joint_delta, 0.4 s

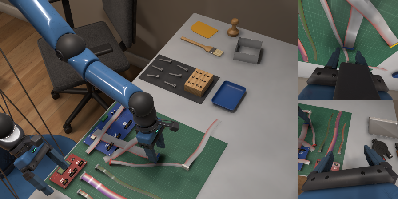R joints 1 -2 130 0 -83 163, 533 -223 939, 71 -1 -71, 19 -96 20, 94. L joints -16 53 37 -4 -78 -163, 730 44 848, 20 0 -98, -2 100 0, 51. Torso joints 632. Camera 1088 -629 1946, -33 59 -74, 89 45 -4

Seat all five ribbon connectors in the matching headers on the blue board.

R500500499500500500500 L499498486501516497500
